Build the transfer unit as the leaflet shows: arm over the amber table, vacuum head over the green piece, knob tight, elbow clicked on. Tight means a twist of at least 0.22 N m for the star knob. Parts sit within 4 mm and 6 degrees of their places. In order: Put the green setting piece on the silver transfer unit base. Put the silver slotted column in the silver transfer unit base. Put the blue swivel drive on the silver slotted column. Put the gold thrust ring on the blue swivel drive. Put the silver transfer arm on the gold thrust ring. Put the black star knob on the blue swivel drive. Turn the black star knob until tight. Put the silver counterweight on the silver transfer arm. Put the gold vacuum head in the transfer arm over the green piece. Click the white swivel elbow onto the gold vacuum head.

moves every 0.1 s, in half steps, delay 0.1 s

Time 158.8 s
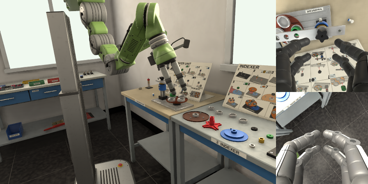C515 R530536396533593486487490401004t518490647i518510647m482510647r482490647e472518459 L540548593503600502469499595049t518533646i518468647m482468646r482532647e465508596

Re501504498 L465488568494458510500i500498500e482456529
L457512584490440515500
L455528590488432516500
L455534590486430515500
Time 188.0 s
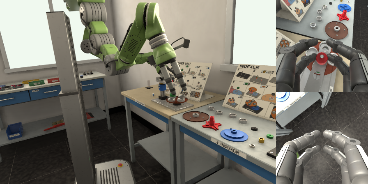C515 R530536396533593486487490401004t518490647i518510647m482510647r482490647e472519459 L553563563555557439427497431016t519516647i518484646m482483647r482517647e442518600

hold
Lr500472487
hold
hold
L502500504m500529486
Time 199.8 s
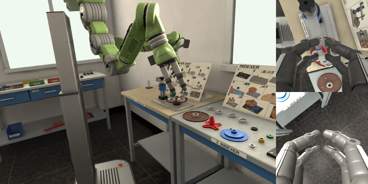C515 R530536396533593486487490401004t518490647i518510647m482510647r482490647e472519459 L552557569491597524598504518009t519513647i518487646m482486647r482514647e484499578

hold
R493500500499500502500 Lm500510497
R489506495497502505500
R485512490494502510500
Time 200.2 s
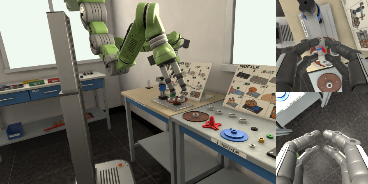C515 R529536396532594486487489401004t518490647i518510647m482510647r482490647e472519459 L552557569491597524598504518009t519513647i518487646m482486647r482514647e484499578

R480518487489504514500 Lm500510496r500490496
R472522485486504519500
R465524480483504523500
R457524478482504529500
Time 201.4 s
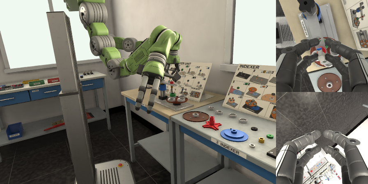C515 R498544381463574445510444418004t518490647i518510647m482510647r482490647e473525469 L552557569491597524598504518009t519513647i518487646m482486647r482514647e484499578

R447430498461494577500 Lm500511495
R461412506461494582500
R479400518458494585500
R501390532458492589500
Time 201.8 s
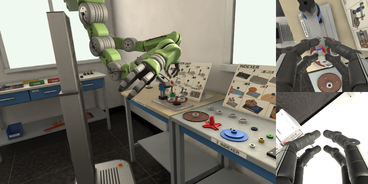C515 R488528380437530428546440435004t518490647i518510647m482510647r482490647e472528475 L552557569491597524598504518009t519513647i518487646m482487646r482514647e484499578

R524384548459494592500 Lr500488496
R543386560456496593500 Lm500512496
R555398570456502593500
R565420576454506592500
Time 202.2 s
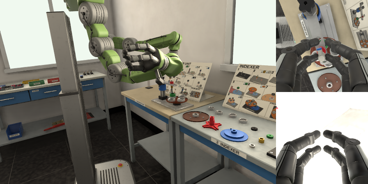C515 R494503390441468426580465451004t518490647i518510647m482510647r482490647e470531482 L552557569491597524598504518009t519513647i518487646m482486647r482513647e484499578

R573440579454510589500 Lr500488495
R583464583453512586500
R593486589452512583500 Lm500512495
R604508598452508581500
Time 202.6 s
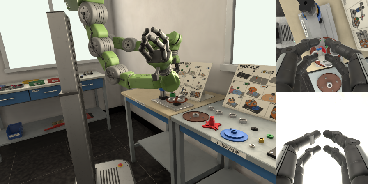C515 R512491406472420446586503450004t518490647i518510647m482510647r482490647e467534485 L552557569491597524598504518009t519513647i518487646m482486647r482513647e484499578

R612524611449504577500e491502506
R618532628446500570500
R616538646442496563500 Lm500513495
R609544661438492553500 L496500502
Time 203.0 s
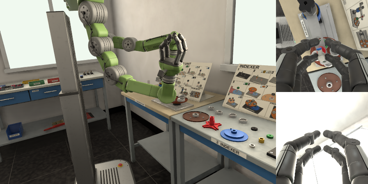C515 R537496431517404477576528442004t518490647i518510647m482510647r482490647e465535487 L552556569491597524598504518009t519513647i518487646m482486647r482513647e484498578

R598552670435486547500
R584562675435482539500
R566576674435482535500
R548586667436480531500
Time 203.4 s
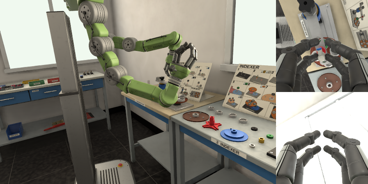C515 R558508466547414519573526437004t518490647i518510647m482510647r482490647e465536490 L552557569491597524598504518009t519513647i518487646m482486647r482513647e484499578

R531594657437478529500
R516596644440476524500
R500602635444474521500 Lm500513494
R488600620446474518500
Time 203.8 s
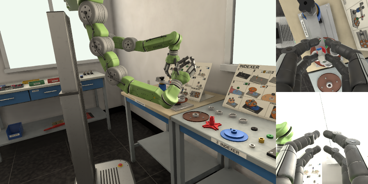C515 R565529498555440558578514440004t518490647i518510647m482510647r482490647e465536492 L552557569491597524598504518009t519513647i518487646m482486647r482513647e484499578

R479598605450474516500 Lr500488494
R472594593454474513500 Lm500513495
R468588581457474513500
R465580568460476511500
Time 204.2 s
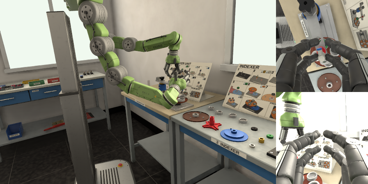C515 R561550519548469582587505451004t518490647i518510647m482510647r482490647e466537494 L552557569491597524598504518009t519513647i518487646m482487646r482514646e484499578

R463572555466478509500 Lr500487495
R462564545470480507500
R465554537475482506500
R470546529479484503500
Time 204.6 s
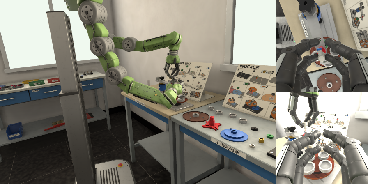C515 R554565530537491593593501463004t518490647i518510647m482510647r482490647e465537495 L552557569491597524598504518009t519513647i518487646m482487646r482513646e484499578

R475536522483486504500 Lm500514495
R480526516486490503500 Lr500487496
R484516511492494502500
R491508506494496501500
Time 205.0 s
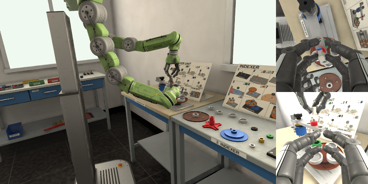C515 R550573535529502596596500471004t518490647i518510647m482510647r482490647e465537496 L552557569491597524598504518009t519513647i518487646m482487647r482514647e484499578

Lr500486495
hold
R497498501
hold
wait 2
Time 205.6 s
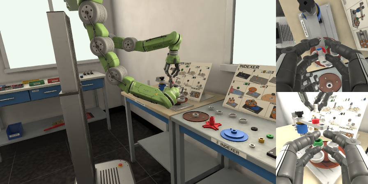C515 R549574535528504596596500472004t518490647i518510647m482510647r482490647e465537496 L552557569491597524598504518009t519513647i518487646m482487647r482514647e484499578

R496496502
R494496501 Lr500486494
hold
hold
Lm500514494
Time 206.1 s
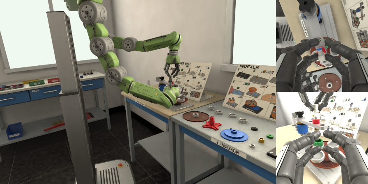C515 R549573535528504596596500472004t518490647i518510647m482510647r482490647e465537496 L552557569491597524598504518009t519513647i518487646m482487647r482513647e484499578

R498498503 Lr500486494
R501510517 L494502501
R505524534501500498500 L493506503501498498500
R510534544 L492508502r500485494
R511536547 L493506500501498498500
